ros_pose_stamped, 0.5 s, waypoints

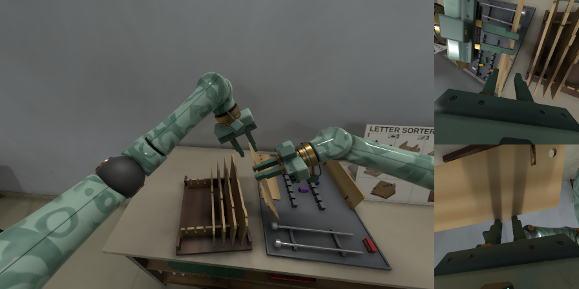R 467 -122 992, -1 86 -51, -100 -2 0, 21. L 528 -97 1027, -8 -50 -86, -2 87 -50, 34. Base. Head 0 39. Camera 170 0 1341, 78 0 -63, 0 -100 0
right_pose: {position: {x: 0.4668, y: -0.1220, z: 0.9917}, orientation: {x: -0.619, y: 0.609, z: 0.354, w: 0.348}}
right_gripper: {position: 0.0212}
left_pose: {position: {x: 0.5280, y: -0.0967, z: 1.0275}, orientation: {x: -0.002, y: -0.965, z: 0.258, w: 0.041}}
left_gripper: {position: 0.0343}
base: {forward: 0.0000, left: 0.0000, turn_left: 0.000}
head: {pan: 0.002, tilt: 0.681}

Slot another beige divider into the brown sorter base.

right_pose: {position: {x: 0.4658, y: -0.1199, z: 0.9924}, orientation: {x: -0.617, y: 0.608, z: 0.357, w: 0.351}}
right_gripper: {position: 0.0000}
left_pose: {position: {x: 0.5293, y: -0.1262, z: 0.9722}, orientation: {x: -0.003, y: -0.965, z: 0.258, w: 0.037}}
base: {forward: 0.0001, left: -0.0001, turn_left: 0.000}
